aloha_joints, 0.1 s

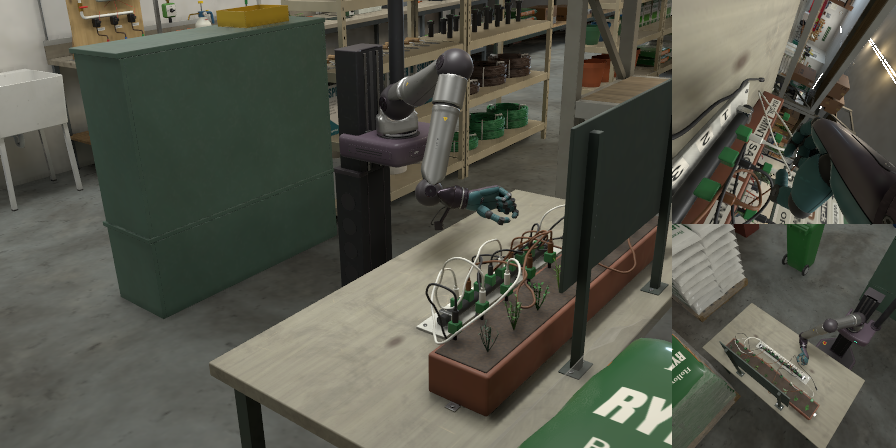R joints 22 65 -24 98 -68 -92 -52, 583 -178 126, 96 -2 -29, 4 100 4, 8, tips 17 30 107, 18 64 108, 7 43 74, -10 40 66, -22 39 59. Torso joints 736. Base. Camera 1424 -1750 845, -64 67 -38, 74 67 -6
[0.392, 1.127, -0.422, 1.706, -1.195, -1.598, -0.909, 0.09, 0.017, 0.030, 0.107, 0.018, 0.064, 0.108, 0.007, 0.043, 0.074, -0.010, 0.040, 0.066, -0.022, 0.039, 0.059, 0.736, 0.000, 0.000, 0.000]

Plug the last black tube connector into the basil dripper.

[0.392, 1.111, -0.427, 1.718, -1.203, -1.603, -0.904, 0.09, 0.017, 0.030, 0.107, 0.017, 0.064, 0.108, 0.007, 0.043, 0.074, -0.010, 0.040, 0.066, -0.021, 0.039, 0.059, 0.736, 0.000, 0.000, 0.000]
